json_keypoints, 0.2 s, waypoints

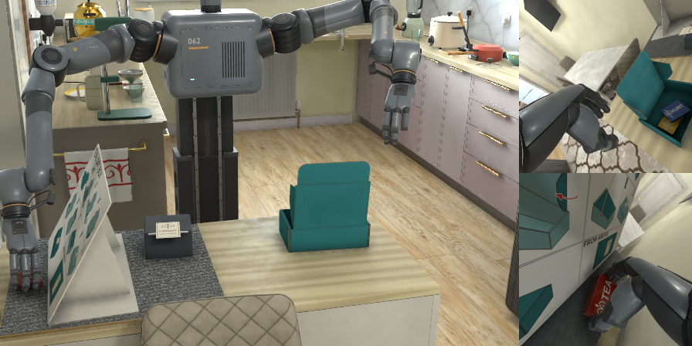R 576 -561 914, 2 -12 -99, 98 19 -1, 77, tips 17 2 124, 28 94 124, 6 98 125, -16 90 121. L 542 372 1174, 1 0 -100, -85 52 0, 43, tips 17 -17 124, 26 -77 124, 6 -77 125, -13 -40 67. Base. Camera 2088 -408 1686, -91 25 -34, 26 96 0
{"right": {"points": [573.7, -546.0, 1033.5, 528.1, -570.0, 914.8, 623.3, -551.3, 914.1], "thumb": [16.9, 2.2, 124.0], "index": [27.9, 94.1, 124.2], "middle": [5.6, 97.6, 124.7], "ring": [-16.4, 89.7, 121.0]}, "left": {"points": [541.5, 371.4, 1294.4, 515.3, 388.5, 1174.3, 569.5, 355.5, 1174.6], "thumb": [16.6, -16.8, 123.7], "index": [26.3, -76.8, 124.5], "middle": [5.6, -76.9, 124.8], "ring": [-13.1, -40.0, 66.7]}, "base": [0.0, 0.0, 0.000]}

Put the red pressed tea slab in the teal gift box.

{"right": {"points": [575.4, -547.5, 1089.3, 536.7, -570.2, 970.7, 617.3, -554.6, 969.8], "thumb": [17.3, 11.4, 124.6], "index": [27.2, 85.9, 124.9], "middle": [5.6, 94.9, 124.8], "ring": [-16.4, 90.2, 120.9]}, "left": {"points": [541.5, 371.5, 1294.9, 515.4, 388.5, 1174.7, 569.4, 355.6, 1175.0], "thumb": [16.6, -16.5, 123.8], "index": [25.9, -76.6, 124.5], "ring": [-13.1, -39.8, 67.2]}}
